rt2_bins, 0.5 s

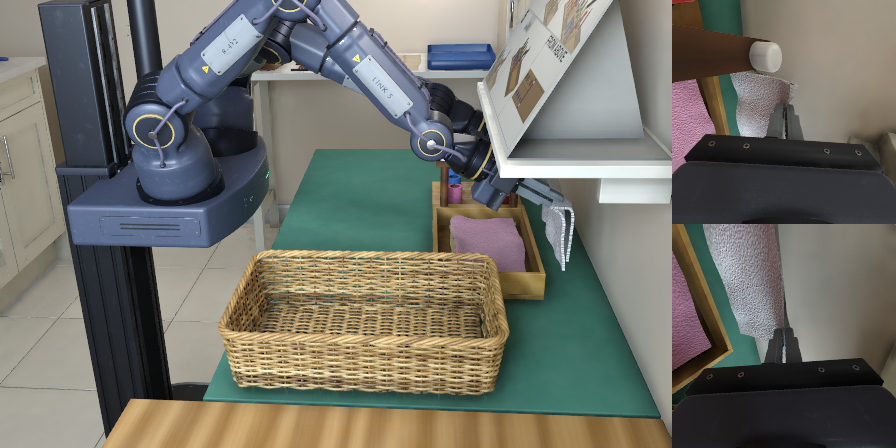R 723 -255 162, 88 0 -48, 48 0 88, 4. L 722 -73 161, 88 0 -48, 48 0 88, 4. Base. Camera 536 -1430 611, -13 91 -39, 99 13 -4

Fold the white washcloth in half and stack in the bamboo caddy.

0 102 129 119 129 150 128 247 102 127 120 129 149 128 255 128 128 128
